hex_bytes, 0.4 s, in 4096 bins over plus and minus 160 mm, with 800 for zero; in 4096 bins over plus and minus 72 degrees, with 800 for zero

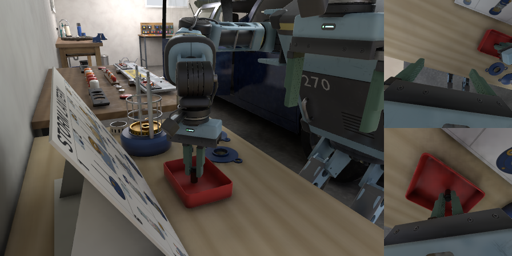R 5 313 540, 0 100 0, -94 0 34, 16. L 185 111 359, 0 100 0, -48 0 88, 110. Base. Camera 349, 0 36 93, 100 0 0

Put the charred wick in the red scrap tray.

8068017FA800800800B6A800800800800800800000800800800
